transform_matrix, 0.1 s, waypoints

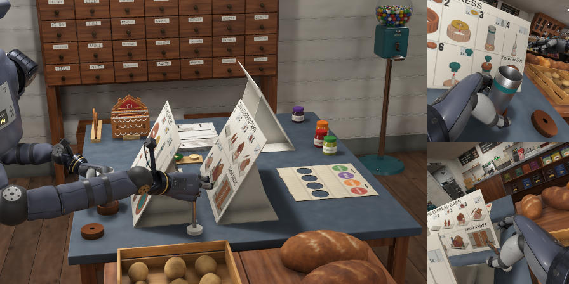R 669 -30 995, 0 87 -50, 100 1 1, 68, tips 15 5 124, 24 88 126, 6 88 126, -10 40 66, -21 39 59. L 370 107 878, 41 -71 -57, -90 -42 -11, 79, tips 16 0 124, 21 -94 125, 4 -94 125, -13 -94 121, -27 -95 107. Camera 958 -1598 1731, -13 92 -36, 99 14 -1
right matrix: -0.009 1.000 -0.003 0.669 0.501 0.007 0.866 -0.030 0.865 0.006 -0.501 0.995; gripper: 0.068; thumb: 0.015 0.005 0.124; index: 0.024 0.088 0.126; middle: 0.006 0.088 0.126; ring: -0.010 0.040 0.066; little: -0.021 0.039 0.059
left matrix: 0.166 -0.898 0.407 0.370 -0.561 -0.425 -0.711 0.107 0.811 -0.110 -0.574 0.878; gripper: 0.079; thumb: 0.016 0.000 0.124; index: 0.021 -0.094 0.125; middle: 0.004 -0.094 0.125; ring: -0.013 -0.094 0.121; little: -0.027 -0.095 0.107

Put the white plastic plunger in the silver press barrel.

right matrix: -0.015 1.000 -0.007 0.668 0.503 0.013 0.864 -0.018 0.864 0.010 -0.503 0.984; gripper: 0.046; thumb: 0.015 0.017 0.124; index: 0.024 0.077 0.126; middle: 0.006 0.076 0.126; ring: -0.010 0.039 0.065; little: -0.021 0.040 0.058
left matrix: 0.165 -0.900 0.403 0.370 -0.563 -0.422 -0.711 0.107 0.810 -0.110 -0.576 0.879; gripper: 0.070; thumb: 0.015 -0.004 0.124; index: 0.021 -0.088 0.125; middle: 0.004 -0.089 0.125; ring: -0.013 -0.089 0.122; little: -0.027 -0.092 0.109
